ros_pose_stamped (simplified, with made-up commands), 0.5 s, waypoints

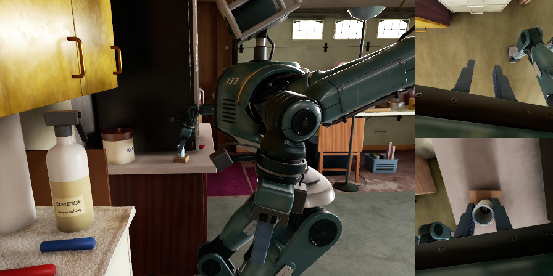R 262 -538 59, 34 -3 -94, -10 -99 0, 29. L 157 461 189, 16 -5 -99, -34 -94 0, 32. Base. Camera 278 844 462, -11 -96 -24, -99 11 -1
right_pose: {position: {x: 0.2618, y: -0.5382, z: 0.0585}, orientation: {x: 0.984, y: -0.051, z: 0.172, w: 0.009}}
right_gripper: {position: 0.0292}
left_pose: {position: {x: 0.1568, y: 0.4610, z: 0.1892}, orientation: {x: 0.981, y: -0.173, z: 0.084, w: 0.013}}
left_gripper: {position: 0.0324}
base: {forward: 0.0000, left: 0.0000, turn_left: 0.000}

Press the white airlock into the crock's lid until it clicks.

right_pose: {position: {x: 0.2844, y: -0.5423, z: 0.1099}, orientation: {x: 0.984, y: -0.051, z: 0.172, w: 0.009}}
right_gripper: {position: 0.0000}
left_pose: {position: {x: 0.1572, y: 0.4615, z: 0.1891}, orientation: {x: 0.981, y: -0.173, z: 0.084, w: 0.012}}
base: {forward: -0.0002, left: -0.0002, turn_left: 0.000}
